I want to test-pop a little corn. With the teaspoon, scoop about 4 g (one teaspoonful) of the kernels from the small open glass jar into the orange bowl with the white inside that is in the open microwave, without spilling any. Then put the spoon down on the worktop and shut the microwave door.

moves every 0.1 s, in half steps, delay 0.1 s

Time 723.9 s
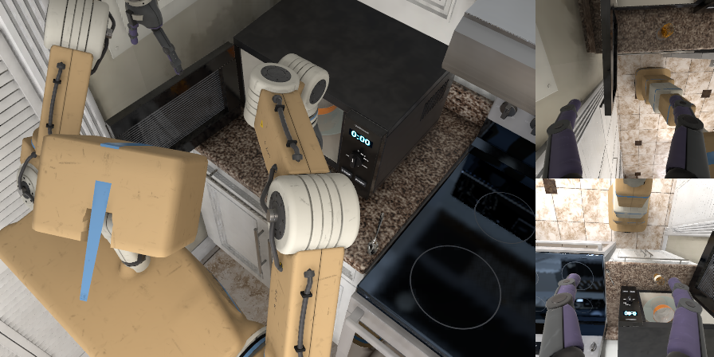C556 R504701392500600500425500566126t500426646i500574647e505633329 L427701473500600500575500434126t500575646i500426647e417634416

R500498496 L500498496
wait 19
Le506508510
Rt500502500i500498500 Lt500498500i500503500e510512515
R504500498t500512500i500488500 L501496503502500504500t500488500i500512500
R507504499503498499500 L503496511505500507500t500488500i500512500
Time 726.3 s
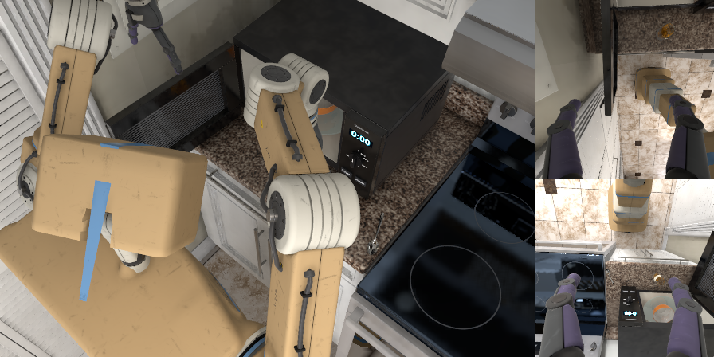C556 R504701392500600500425500566126t500427646i500572647e506633329 L427701473500600500575500434126t500573646i500428647e419635417

R515510506t500511500i500489500 L506496526512500516500t500489500i500511500
R524516511504496498500t500507499i500490499 L507494543518500522500t500493500i500511500
R534524517506494497500t500506500i500489500 L513492563525502533500t500494500i500511500
R541530521507492495500t500505500i500489500 L515490578530502540500t500495500i500511500
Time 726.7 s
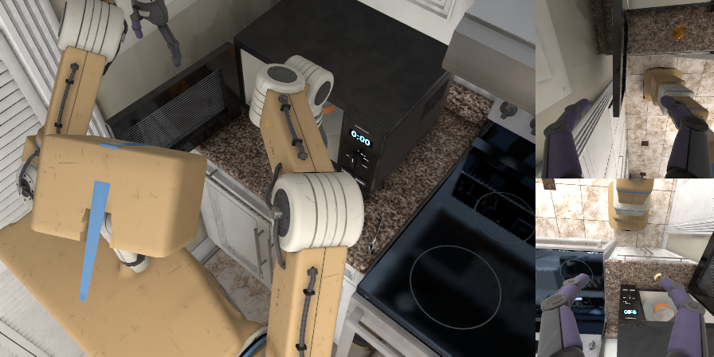C556 R507703394501600502424500565103t500440646i500559647e507634330 L428701480490599507574512434103t500560646i500441647e422638419

R546532524507492495500t500506500i500488499 L519490584534502545500t500494500i500511500
R547534527507492495500t500507500i500489496 L518492586538504547500t500493500i500511496
R547534527509490496500t500508500i500488491 L519494584539506550500t500492500i500511492
R547534527510490494500t500508500i500486485 L522494579539506548500t500492500i500512486
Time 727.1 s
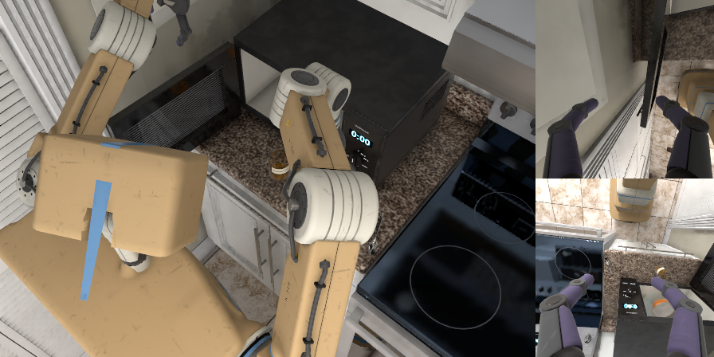C556 R517711400504600506420499560081t500447646i500545646e512637334 L431699498461587529564548440082t500553646i500455646e432649424

R547534527510492494500t500508497i500488487 L523494573542506547500t500492497i500511487
R547534527510492494500t500508494i500490492e531538527 L524496567542508547500t500492494i500511491
R547534527509492496500t500508491i500490497e534542526 L526500556543510545500t500492491i500510496
R547534527507492495500t500511488i500488500e531542527 L528502548544512544500t500490488i500510499
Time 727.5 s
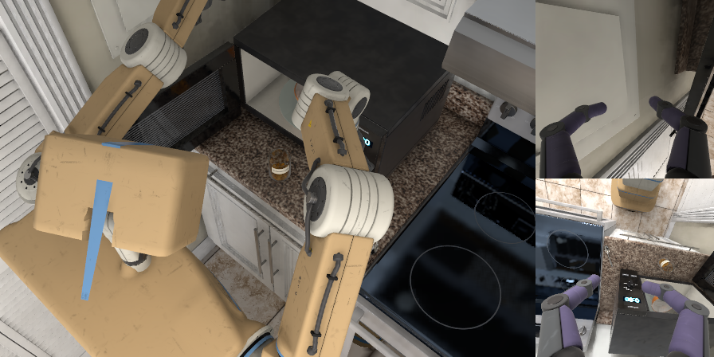C556 R527718407506599513416498555055t500458644i500529631e518643338 L435698515437559551540581456056t500542644i500469632e440666430

R547534527508490493500t500511489i500490500e529542526 L531504538547512543500t500489489i500505500
R548534525510490494500t500509493i500495500e530544524 L530506528548514541500t500491493i500505500
R547536527510492494500t500506497i500497500e528548523 L532510516548516541500t500494497i500505500e511590504
R547534527510492494500t500505499e523548525 L532512504547516538500t500495499
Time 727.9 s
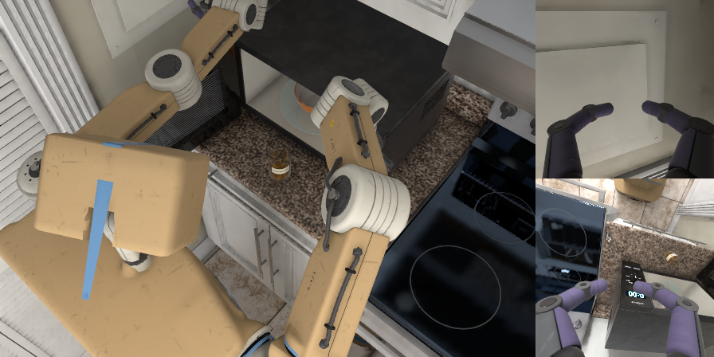C556 R537726414508598519413498549031t500470631i500518631e525651342 L441699526430519569510598483035t500530631i500478631e446683431

R547534527508492493500t500505500e518550524 L532518493548518537500t500495500
R547536527508490493500t500507500e517554523 L533522482546520536500t500492500
R547536527510490494500e516558525 L537526468546524536500t500496499i500503498
R547536527509492496500t500505500 L537530455545526535500t500500499i500500499
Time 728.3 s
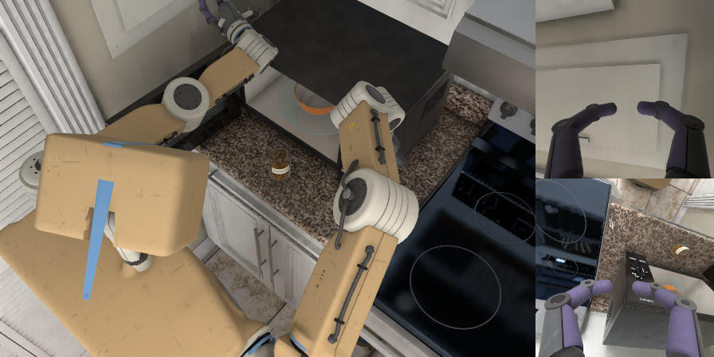C556 R548734421510596525410499543024t500477630i500517631e529660346 L449701526439478576484597516025t500523630i500482631e447700430

R545532526510492494500t500499499i500499499 L539536439542530531500t500500499i500503499e496584475
R542532526510492494500t500501499i500495498e500560525 L540542426539532532500t500496498i500508497e493580473
R538528522507494495500t500499500i500499500 L540548414534534529500t500499500i500500501e493574468
R530524517506494497500t500503499i500496498 L539554407528538528500t500498501i500497501e489582459
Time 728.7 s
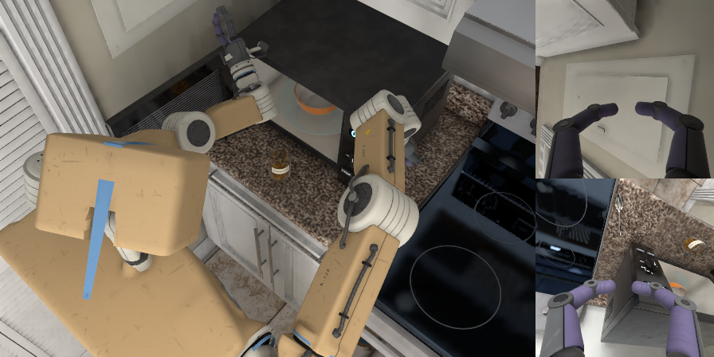C556 R559743428511594532407499537019t500480629i500515630e530674351 L460711514469441574469580551016t500520629i500487629e446720424

R519512511t500502501i500502501 L530544418520532521500e487574458
R509504500504498498500 L517526443511522513500e489548471
R500500496t500501501i500503501 L506512462505514507500e493526484
R500500496 L503510467503510506500e494522487
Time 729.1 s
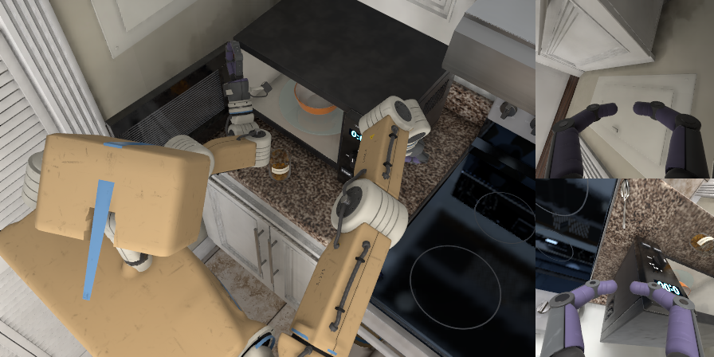C556 R563745431512593534406499534017t500482630i500515630e530677353 L467719501492430571471570566020t500519630i500483630e444730418

R500500496 L501508470506508506500e487530486
R500500496 L500508472506508506500e462562478
R499500495503500499500 L505510471503512506500e445578475
R497500494 L512518459501516507500e431578479
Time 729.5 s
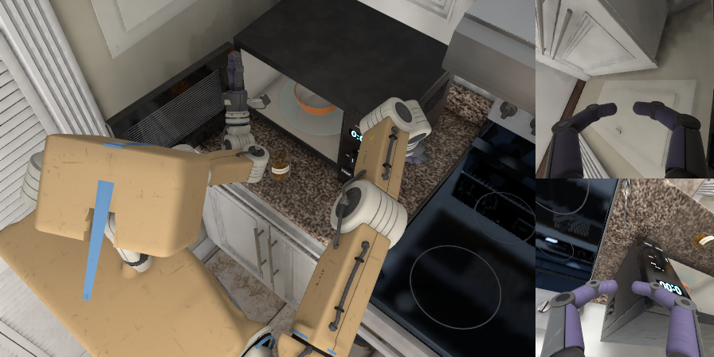C556 R564746431512593535406500534018t500482630i500517630e529679353 L469722496500428569473566570020t500519630i500482630e441737415

L515530442500524509500e408578484
L520544424498534515500e388578482
R497498494 L524554413496540519500e386564474
L528560403494546519500e391550470
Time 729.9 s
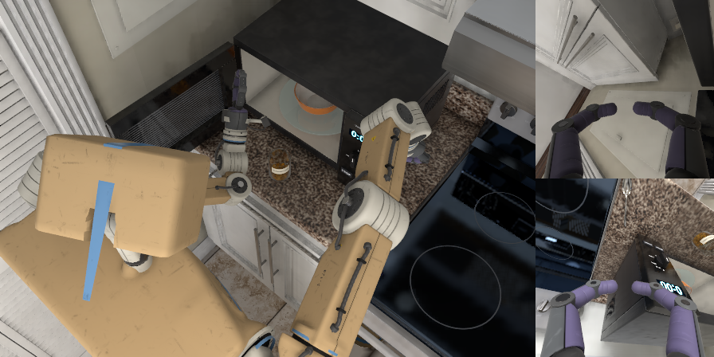C556 R564746432512593535406500534018t500482630i500517630e530678353 L473730485517429569480566572020t500519630i500482630e421755411

L530564400489550519500
L532570396486554520500
L531572400483554518500
L531574405480554519500
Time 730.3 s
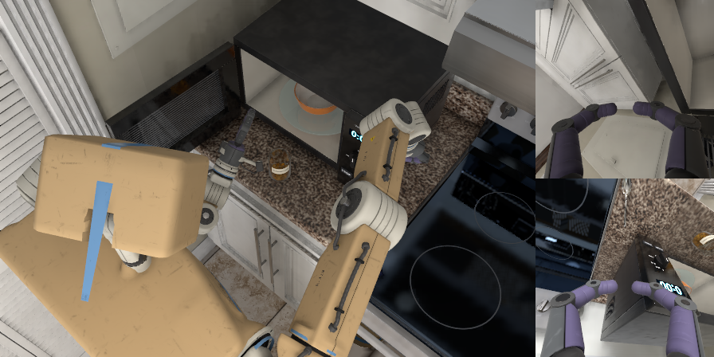C556 R563746432512593535406500534018t500482630i500517630e530679353 L482747462553442562498572569020t500519630i500482630e395763405

L534574409478552518500
L536576408476552518500
L537578411471550518500
L541578413470546517500
